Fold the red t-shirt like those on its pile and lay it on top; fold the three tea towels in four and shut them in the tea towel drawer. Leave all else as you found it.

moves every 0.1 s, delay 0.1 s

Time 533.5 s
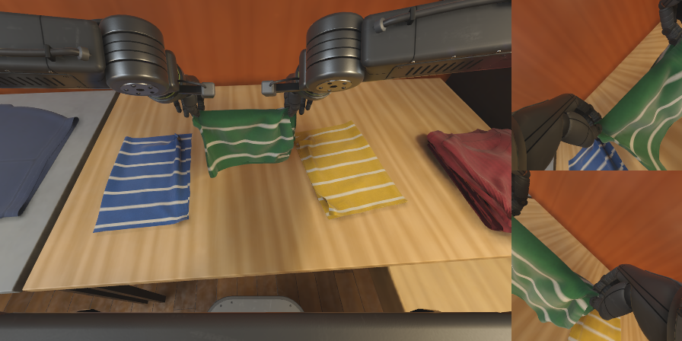C555 R518580343500600505493495600000t513540601i518552606m504550605r489544602l477545592e590522294 L467580341500600504496504400000t513455599i519449605m504451605r490456602l477454592e396526288 E500554

R501492499 L500492500
hold
hold
hold
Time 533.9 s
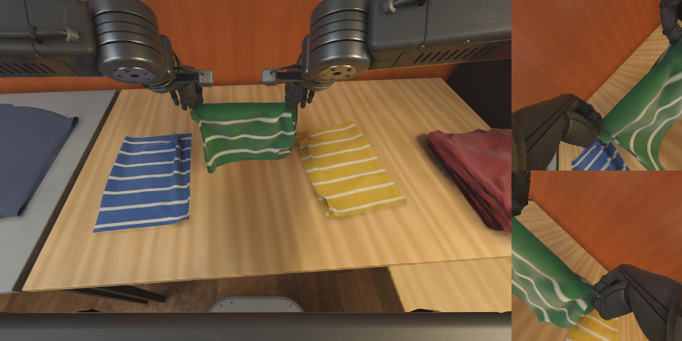C555 R518577343500600505493495600000t513540601i518552606m504550605r489544602l477545592e590520293 L467577341500600504496504400000t513455599i519449605m504451605r490456602l477454592e396525287 E500554

hold
hold
hold
hold
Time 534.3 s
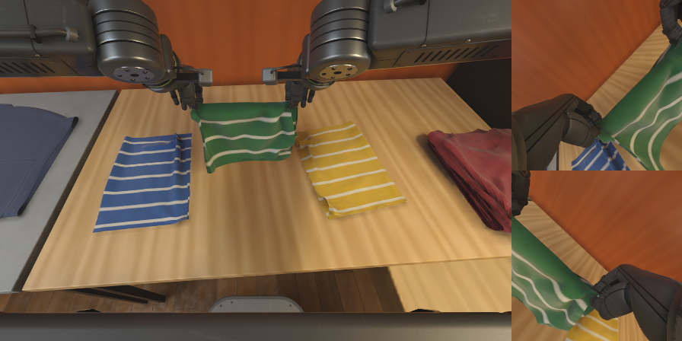C555 R518577343500600505493495600000t513540601i518552606m504550605r489544602l477545592e591520293 L467577341500600504496504400000t513455599i519449605m504451605r490456602l477454592e396525287 E500554

hold
B501500496
B501499489
B502498481
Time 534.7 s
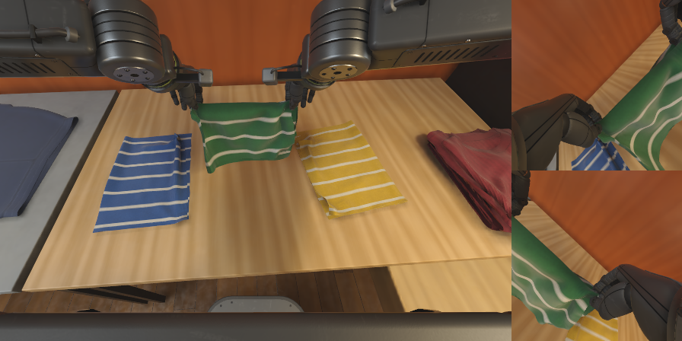C555 R518577343500600505493495600000t513540601i518552606m504550605r489544602l477545592e591520293 L467577341500600504496504400000t513455599i519449605m504451605r490456602l477454592e396525287 E500554

R501500499 B504497474
B505496467
B505495461
B506494454
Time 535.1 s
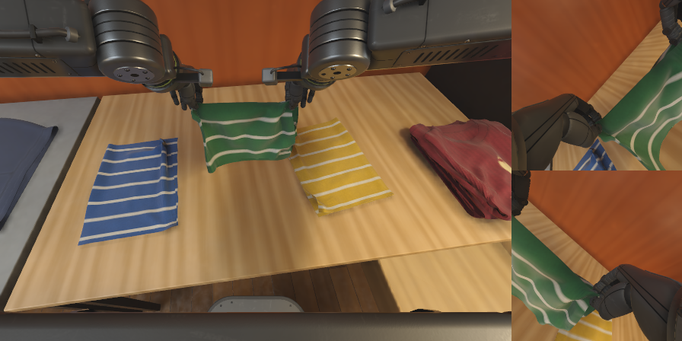C555 R518577343500600505493495600000t513540601i518552606m504550605r489544602l477545592e591520293 L467577341500600504496504400000t513455599i519449605m504451605r490456602l477454592e396525287 E500554

B507493448
B508493442
B508493437
Lm500512494 B508492433
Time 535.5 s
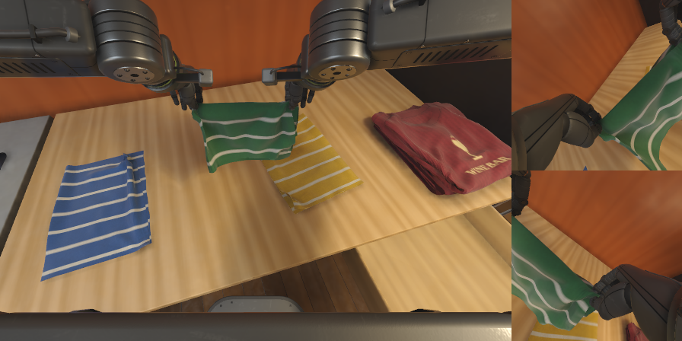C555 R518577343500600505493495600000t513540601i518552606m504550605r489544602l477545592e591520293 L467577341500600504496504400000t513455599i519449605m504451605r490456602l477454592e396525287 E500554

L501499498 B509491429
Lt506474481 B510490425
Lm502511495 B510490422
B510490419
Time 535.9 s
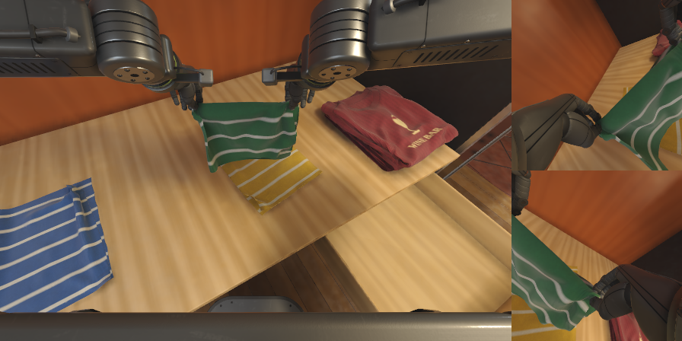C555 R518577343500600505493495600000t513540601i518552606m504550605r489544602l477545592e591520293 L467577341500600504496504400000t512455599i519449606m502452604r490456602l477454592e396525287 E500554

Ll500501500 B511490418
Lr500501500 B511490417
Lt506474480 B511489416
B510489416
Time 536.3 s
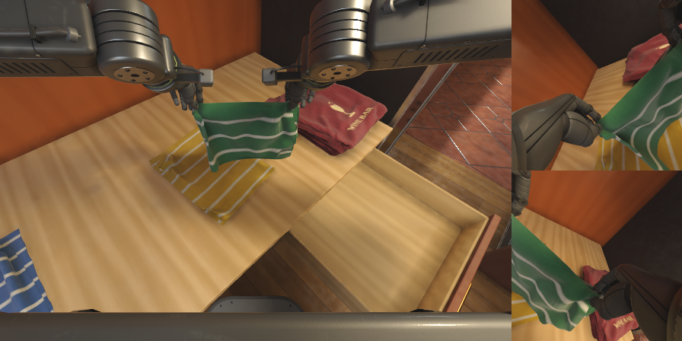C555 R518577342500600505493495600000t513540601i518552606m504550605r489544602l477545592e591520293 L467577341500600504496504400000t513455599i519449606m502452605r490456602l477455592e396524287 E500554

B510490418
B510490419
B510490421
B510491424
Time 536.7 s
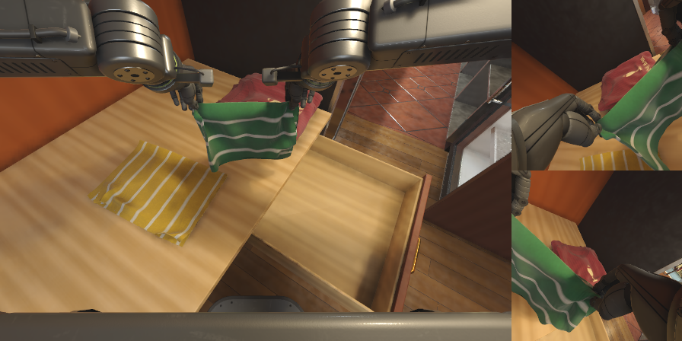C555 R518577342500600505493495600000t513540601i518552606m504550605r489544602l477545592e590520292 L467577341500600504496504400000t513455599i519449606m502452605r490457602l477455592e396524287 E500554

B510491428
B509491432
B508492437
B507493441
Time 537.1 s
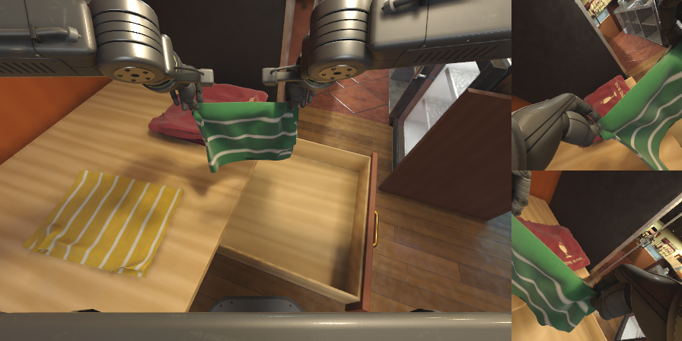C555 R518577342500600505493495600000t513540601i518552606m504550605r489544602l477545592e591520292 L467577341500600504496504400000t513455599i519449606m502452605r490457602l477455592e396524286 E500554

B507494447
Rr500499500 B506495453
B506495459
B505496466
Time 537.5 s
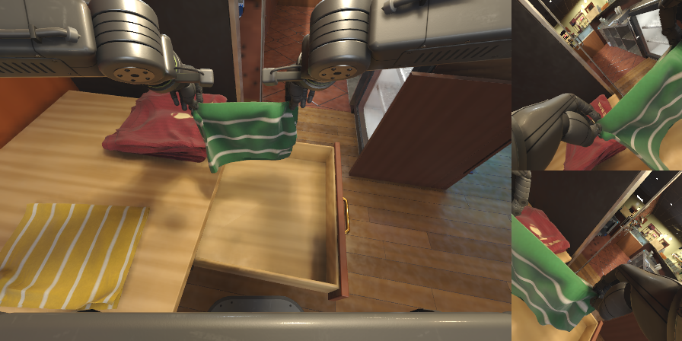C555 R518577342500600505493495600000t513540601i518552606m504550605r489544602l477545592e590520293 L467577341500600504496504400000t513455599i519449606m502452605r490457602l477455592e396524287 E500554

B504497473
B502498480
Ri498473487 B501498487
hold
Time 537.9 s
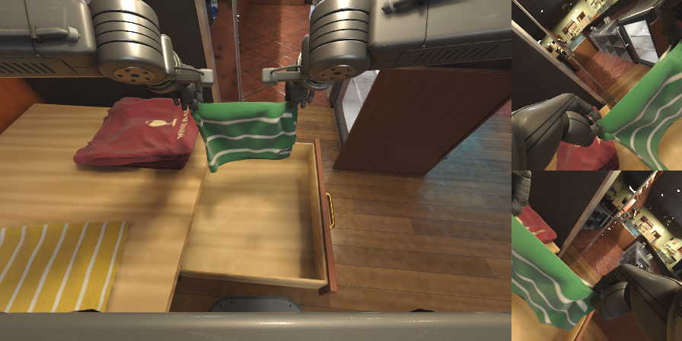C555 R518577342500600505493495600000t513540601i518552606m504550605r489543602l477545592e590520292 L467577341500600504496504400000t513455599i519449606m502452605r490457602l477455592e396524286 E500554

Rt506531478
hold
hold
hold
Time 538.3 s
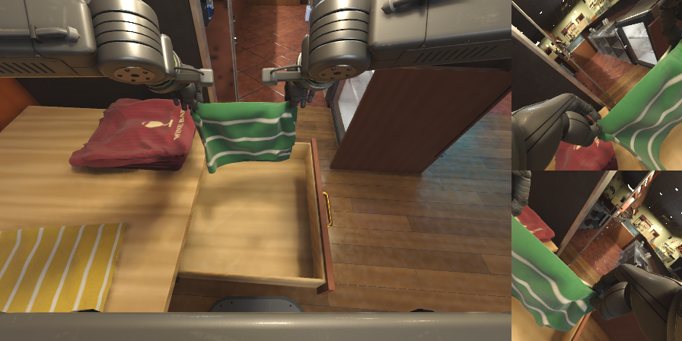C555 R518577343500600505493495600000t513540601i519552606m504551606r489543602l477545592e590520293 L467577341500600504496504400000t513455599i519449606m502452605r490457602l477455592e396524287 E500554

Rm500486493l500499500
hold
hold
hold
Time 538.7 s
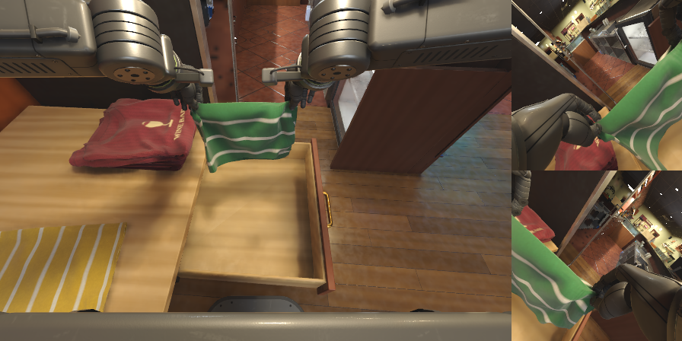C555 R518577343500600505493495600000t513541601i519552606m504551606r489543602l477545592e590520293 L467577341500600504496504400000t513455599i519449606m502452605r490457602l477455592e396524287 E500554

hold
hold
hold
hold
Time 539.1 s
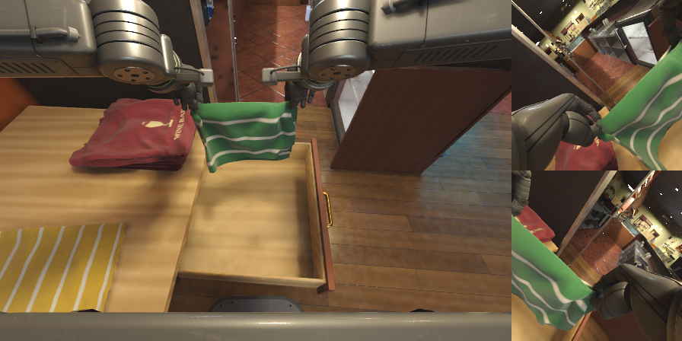C555 R518577343500600505493495600000t513541601i519552606m504551606r489543602l477544592e590520293 L467577341500600504496504400000t513455599i519449606m502452605r490457602l477455592e396524287 E500554

hold
hold
hold
hold
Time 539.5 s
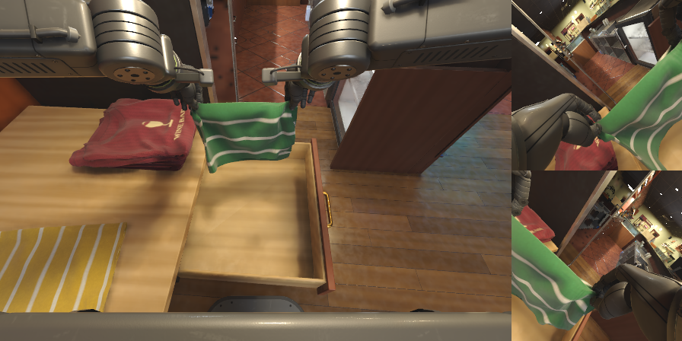C555 R518577343500600505493495600000t513541601i519552606m504551606r489543602l477544592e590520293 L467577341500600504496504400000t513455599i519449606m502452605r490457602l477455592e396524287 E500554

hold
hold
hold
hold
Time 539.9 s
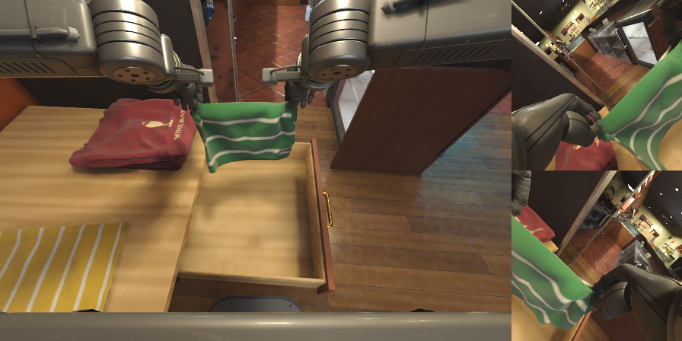C555 R518577343500600505493495600000t513541601i519552606m504551606r489543602l477544592e590520293 L467577341500600504496504400000t513455599i519449606m502452605r490457602l477455592e396524287 E500554

hold
hold
hold
hold
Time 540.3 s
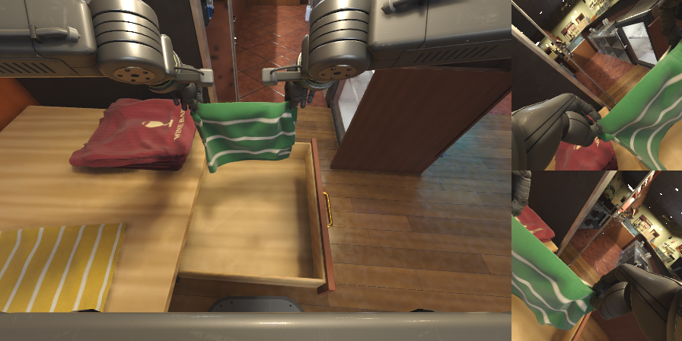C555 R518577343500600505493495600000t513541601i519552606m504551606r489543602l477544592e590520293 L467577341500600504496504400000t513455599i519449606m502452605r490457602l477455592e396524287 E500554

R500500498
R501500497 L501500498
R502501496 L501501497
R502502494 L502503495
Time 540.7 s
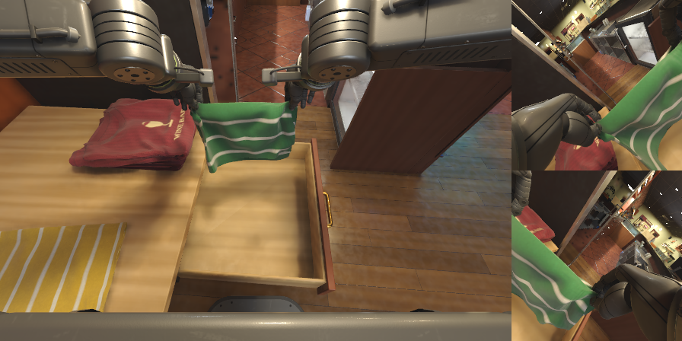C555 R518577342500600505493495600000t513541601i519552606m504551606r489543602l477544592e590520293 L467577341500600504496504400000t513455599i519449606m502452605r490457602l477455592e396524287 E500554

R503504492500501500500 L503504494500501500500
R504505491 L504505492
R505506489e503499497 L504506491500501500500
R505508487500502500500e502496496 L505508490500501500500
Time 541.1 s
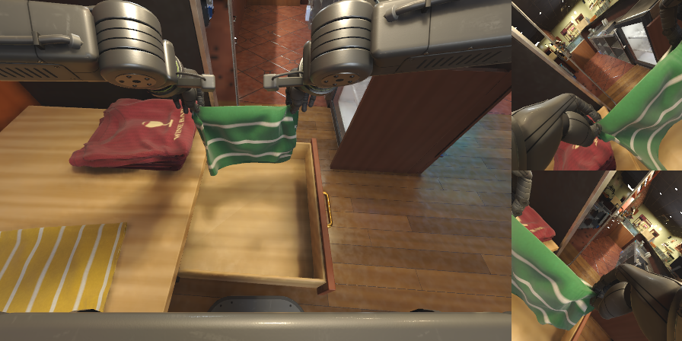C555 R518578341500600505494495600000t513541601i519552606m504551606r489543602l477544592e591520292 L468578340500600504496504400000t513455599i519449606m502452605r490457602l477455592e396525287 E500554

R506509485e501492494 L506509488500502500500
R507510483499502500500e502494494 L507511487
R508512481499502500500e504498495 L507512486499502500500
R508513480499502500500e505502497 L508513485499502500500
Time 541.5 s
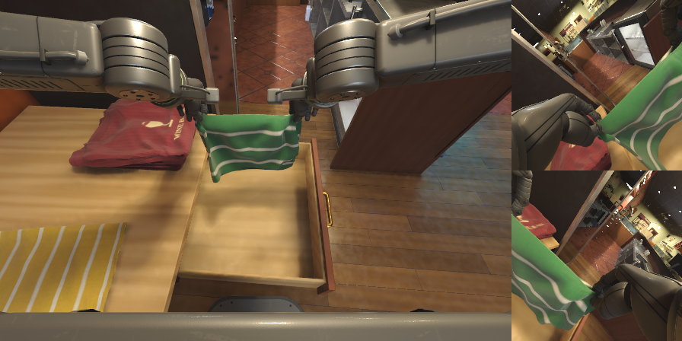C555 R520581336500600505496495600000t513541601i519552606m504551606r489543602l477544592e592519290 L469581336500600504494504400000t513455599i519449606m502452605r490457602l477455592e396525288 E500554

R508515479499502500500e506504498 L508515484499503500500
R508517478499503500500 L508517483
R508519478 L507519483500503500500
R508520478499503500500 L507520483500503500500
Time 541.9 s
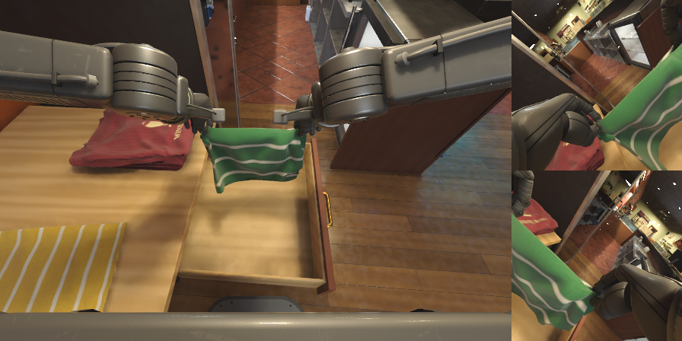C555 R523586330500600504498496600000t513541601i519552606m504551606r489543602l477544592e594519289 L472586332500600504492504400000t513455599i519449606m502452605r490457602l477455592e397527289 E500554

R506522479499503500500e498502503 L506522483500503500500
R505523480499503500500e493497504 L505523484499503500500
R503525482499503500500e490498507 L503525485499503500500
R501527483e490506511 L501527485
